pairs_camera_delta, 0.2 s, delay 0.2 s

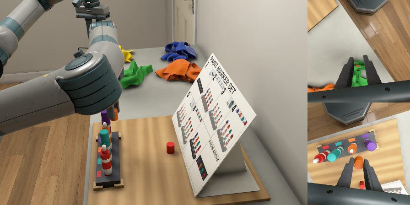R -130 29 1097, 5 86 51, 31 -50 81, 26. L -236 -237 1421, 4 86 50, -93 -15 33, 27. Camera 746, -4 -86 -50

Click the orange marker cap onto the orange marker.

R: position x=-30 y=+8 z=-15 rotation rx=-0.3 ry=-0.2 rz=+0.5 grip=-26 | L: position x=+0 y=+0 z=+0
